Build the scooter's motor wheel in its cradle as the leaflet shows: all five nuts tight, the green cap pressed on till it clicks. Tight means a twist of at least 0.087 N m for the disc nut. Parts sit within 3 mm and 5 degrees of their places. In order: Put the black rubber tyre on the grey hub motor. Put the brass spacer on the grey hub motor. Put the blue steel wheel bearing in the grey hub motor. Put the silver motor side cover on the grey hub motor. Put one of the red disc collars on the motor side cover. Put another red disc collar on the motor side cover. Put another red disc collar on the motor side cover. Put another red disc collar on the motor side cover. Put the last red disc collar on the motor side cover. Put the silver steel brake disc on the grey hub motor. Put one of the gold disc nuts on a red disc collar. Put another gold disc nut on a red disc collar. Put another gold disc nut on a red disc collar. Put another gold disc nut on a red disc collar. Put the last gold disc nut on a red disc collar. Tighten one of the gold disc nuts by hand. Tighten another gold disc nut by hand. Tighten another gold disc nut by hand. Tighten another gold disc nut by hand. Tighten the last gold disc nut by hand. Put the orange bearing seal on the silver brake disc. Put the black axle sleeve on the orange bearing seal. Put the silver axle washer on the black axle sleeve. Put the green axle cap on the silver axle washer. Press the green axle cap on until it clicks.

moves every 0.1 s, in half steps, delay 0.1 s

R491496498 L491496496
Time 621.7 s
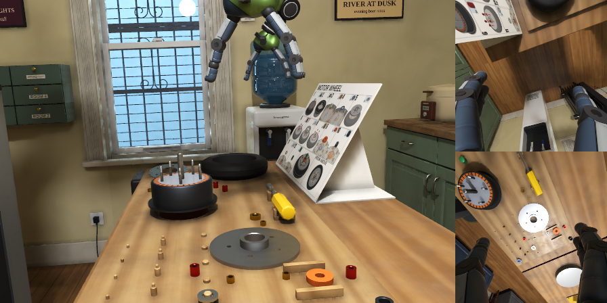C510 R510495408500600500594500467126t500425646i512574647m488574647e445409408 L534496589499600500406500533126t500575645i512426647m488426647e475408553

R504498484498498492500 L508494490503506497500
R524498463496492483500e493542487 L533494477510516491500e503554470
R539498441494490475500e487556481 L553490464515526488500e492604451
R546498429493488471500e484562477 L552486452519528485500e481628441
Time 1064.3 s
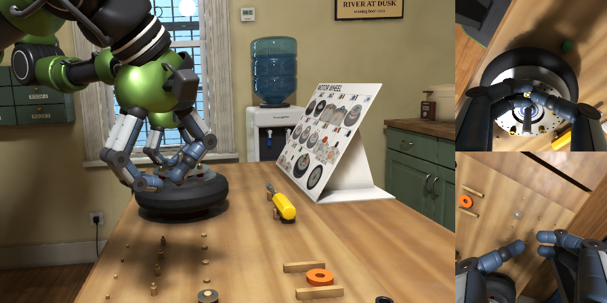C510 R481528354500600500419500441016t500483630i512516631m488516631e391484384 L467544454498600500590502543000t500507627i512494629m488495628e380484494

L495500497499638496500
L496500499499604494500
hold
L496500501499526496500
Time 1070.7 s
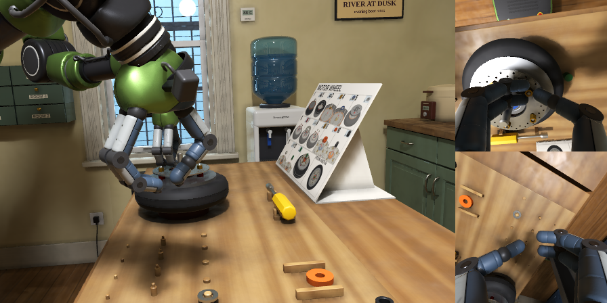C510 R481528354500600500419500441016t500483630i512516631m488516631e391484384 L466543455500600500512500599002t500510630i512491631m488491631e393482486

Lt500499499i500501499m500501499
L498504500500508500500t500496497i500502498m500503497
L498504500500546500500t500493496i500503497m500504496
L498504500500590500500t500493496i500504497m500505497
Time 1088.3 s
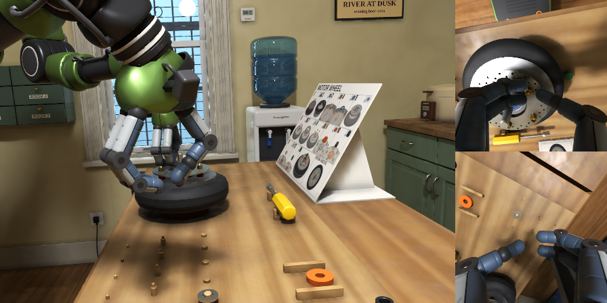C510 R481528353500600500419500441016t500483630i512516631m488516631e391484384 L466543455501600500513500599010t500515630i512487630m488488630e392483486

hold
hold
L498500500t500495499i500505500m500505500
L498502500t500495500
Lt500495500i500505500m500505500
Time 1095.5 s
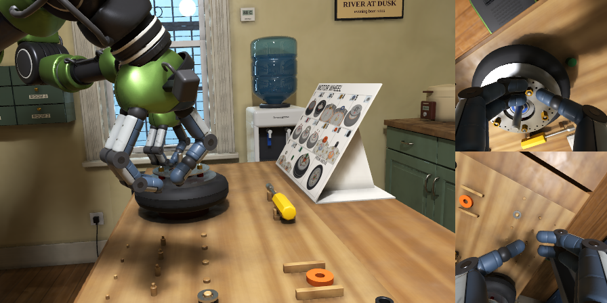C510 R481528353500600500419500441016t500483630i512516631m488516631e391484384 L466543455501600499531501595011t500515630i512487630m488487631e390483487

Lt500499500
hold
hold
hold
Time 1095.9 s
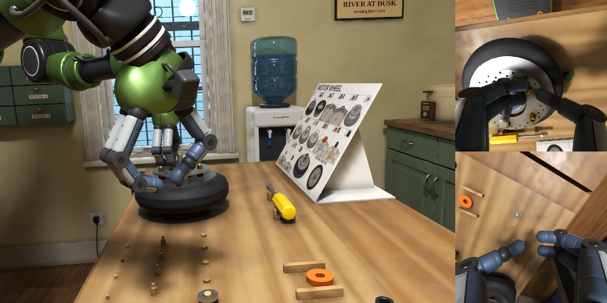C510 R481528354500600500419500441016t500483630i512516631m488516631e391484384 L466543455500600500512500599010t500514630i512487630m488487631e392483486

L498500500t500495500i500505500m500505500
L498502500
Lt500495500i500505500m500505500
L498504500i500505500m500505500
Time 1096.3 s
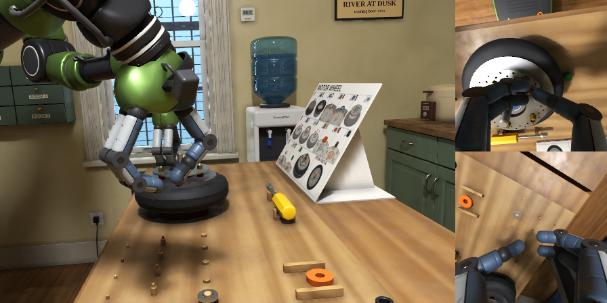C510 R481528354500600500419500441016t500483630i512516631m488516631e391484384 L466543455500600500512500599001t500510630i512491631m488491631e393482486

Lt500499500i500501500m500501500
L498506500500508500500t500497498i500501499m500501499
L500506500500546500500t500494496i500503497m500503497
L500506498500590500500t500493495i500505497m500504497
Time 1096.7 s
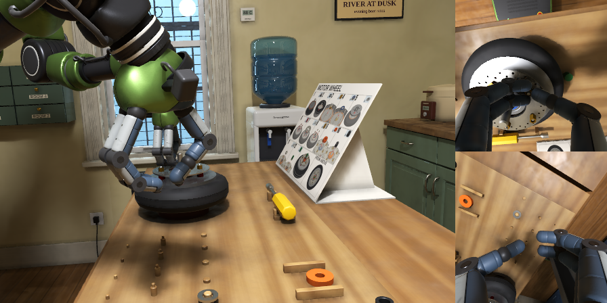C510 R481528354500600500419500441016t500483630i512516631m488516631e391484384 L466544455500600500518500598000t500508628i512493630m488493630e392483486

L500504498500626500500
L499502496500644500500
L499500496500650498500t500495498m500502499
L497500495500650498500
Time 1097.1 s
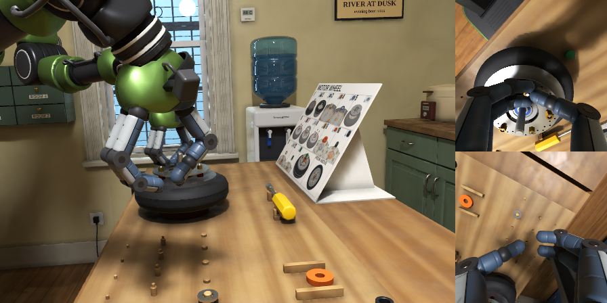C510 R481528354500600500419500441016t500483630i512516631m488516631e391484384 L467544455499600500579501561000t500507627i512495628m488495628e382484493

L495500495499646496500
L495500497499638496500
L496500499499604494500
L496500499
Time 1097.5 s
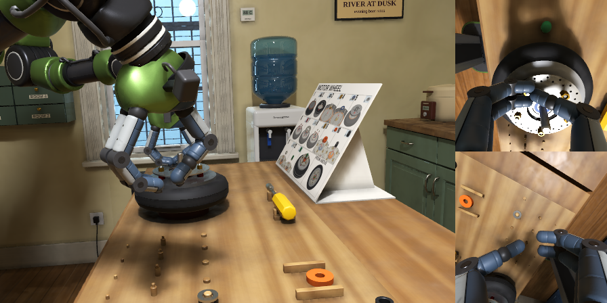C510 R481528354500600500419500441016t500483630i512516631m488516631e391484384 L467544454499600500599501489000t500507627i512496628m488496628e375484497

L496500501499526496500
hold
hold
hold
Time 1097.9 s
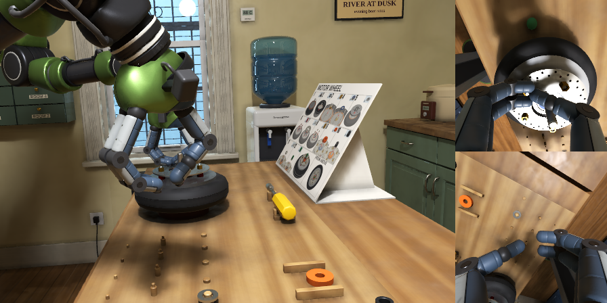C510 R481528354500600500419500441016t500483630i512516631m488516631e391484384 L467544454500600500598500478000t500506627i512496628m488496628e374484498

hold
L494498501
L492494502500494500500t500499500i500498501m500498501
L493494504500458500500t500505502i500494502m500494502
L493496504500418502500t500507502i500492502m500492502
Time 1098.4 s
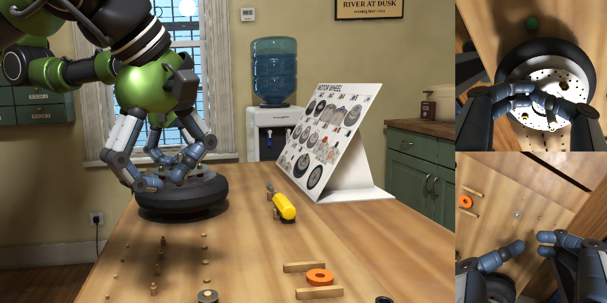C510 R481528354500600500419500441016t500483630i512516631m488516631e391484384 L467543454500600500599500483000t500508628i512494629m488495628e374484498

L495498505500382500500t500506501i500492502m500492502
L499498504502362500500t500505501m500494502
L501498504501354498500i500498500m500498501
L500498502501350498500
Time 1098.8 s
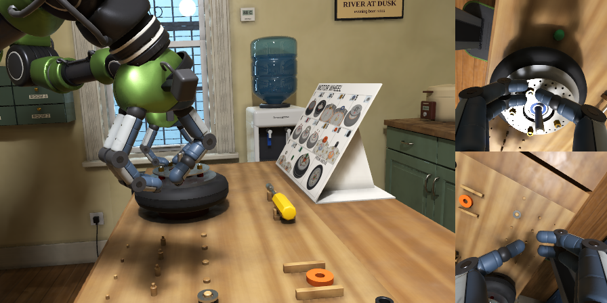C510 R481528354500600500419500441016t500483630i512516631m488516631e391484383 L466543454499600499586501551010t500515630i512487631m488487631e380484494

L499498502502350500500t500501500
L497498503502354500500
L495498503502388501500
L497498503502434501500t500499500
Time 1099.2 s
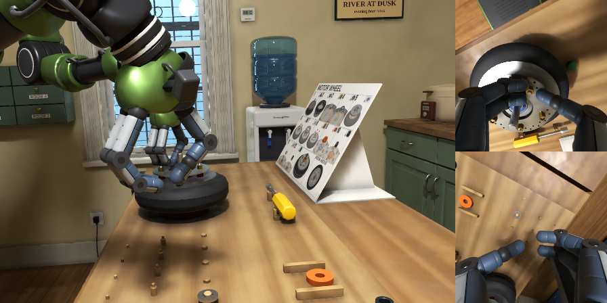C510 R481528353500600500419500441016t500483630i512516631m488516631e391484384 L466543454501600499524501597011t500515629i512487630m488487631e390483487

L497498503
hold
Lt500499500
hold
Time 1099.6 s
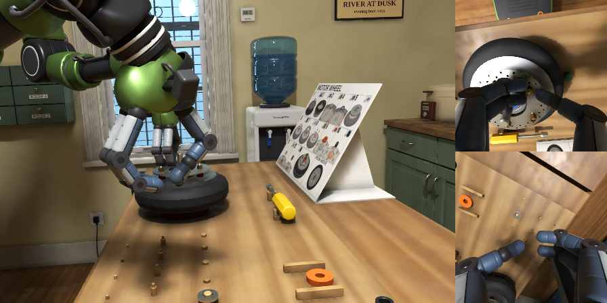C510 R481528354500600500419500441016t500483630i512516631m488516631e391484384 L466543455500600500512500599010t500514629i512487630m488487631e392482486

Lt500495500i500505500m500505500
L499500502
L499502502t500495500i500505500m500505500
L499504502t500495500i500505500m500505500
Lt500499500i500501500m500501500
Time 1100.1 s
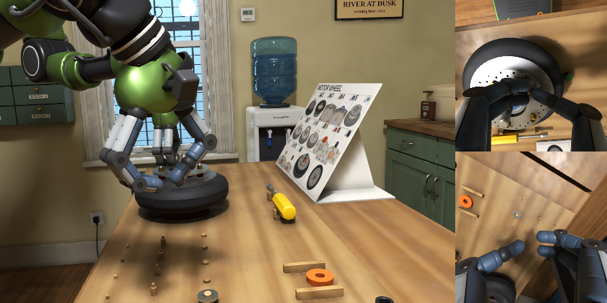C510 R481528354500600500419500441016t500483630i512516631m488516631e391484384 L466543455500600500512500599000t500509630i512492631m488492631e393482486

L498504500t500498498i500501499m500501498
L498506500500516500500t500496496i500503497m500503497
L500504500500560500500t500494496i500505497m500505497
L500502500500604500500m500504498
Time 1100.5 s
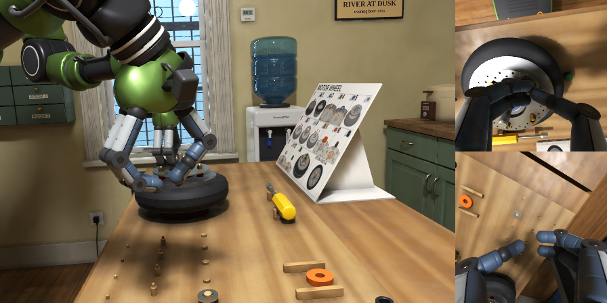C510 R481528354500600500419500441016t500483630i512516631m488516631e391484384 L466544455500600500516500599000t500508628i512493629m488494629e391483486

L500502498500634500500
L500502498500646500500
L498502499500648498500
L498502499500648498500
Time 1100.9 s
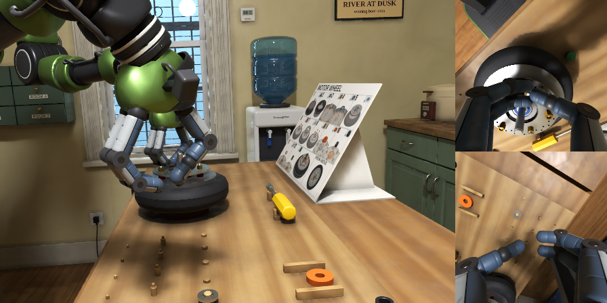C510 R481528354500600500419500441016t500483630i512516631m488516631e391484384 L467544454498600500577501564000t500507627i512494629m488496629e382484493

L496502499499644496500
L498500499499632496500
L498500500499592494500
hold
